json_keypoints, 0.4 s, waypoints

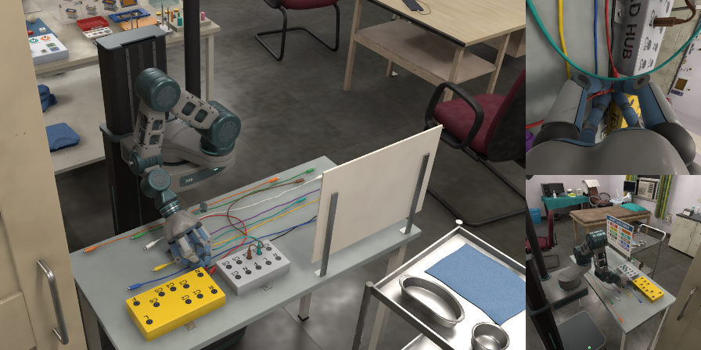R 467 -172 24, 76 7 -65, 52 -66 54, 12, tips 0 -18 157, 13 0 156, 0 13 156, -18 0 158. Base. Camera 1520 -892 1289, -60 53 -60, 63 77 5
{"arm": {"points": [375.4, -180.4, 101.9, 458.2, -161.1, 15.8, 475.0, -182.1, 33.2], "thumb": [0.0, -18.3, 157.3], "index": [12.8, 0.0, 155.8], "middle": [0.0, 12.8, 155.8], "ring": [-18.0, 0.0, 157.5]}, "base": [0.0, 0.0, 0.000]}

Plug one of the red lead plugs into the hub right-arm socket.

{"arm": {"points": [375.4, -180.4, 104.5, 458.9, -162.3, 19.0, 474.0, -181.3, 34.6], "thumb": [0.0, -15.5, 156.1], "index": [12.1, 0.0, 155.6], "middle": [0.0, 12.0, 155.5], "ring": [-13.3, 0.0, 155.7]}}
